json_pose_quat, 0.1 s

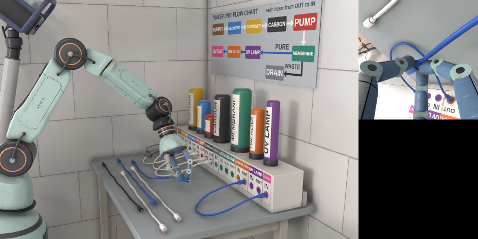R 477 -191 86, 15 -49 -86, 89 45 -10, 6, tips 0 -14 145, 5 7 142, -5 9 144. Base. Camera 4 -1270 523, 39 90 -20, 92 -39 0
{"arm": {"position": [0.477, -0.191, 0.086], "rotation": [0.197, 0.494, 0.827, -0.180], "gripper": 0.006, "thumb": [0.000, -0.014, 0.145], "index": [0.005, 0.007, 0.142], "middle": [-0.005, 0.009, 0.144]}, "base": [0.000, 0.000, 0.000]}

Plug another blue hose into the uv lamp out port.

{"arm": {"position": [0.503, -0.217, 0.095], "rotation": [0.209, 0.392, 0.881, -0.161], "gripper": 0.035, "thumb": [0.000, 0.020, 0.120], "index": [-0.024, -0.014, 0.111], "middle": [0.028, -0.017, 0.106]}}
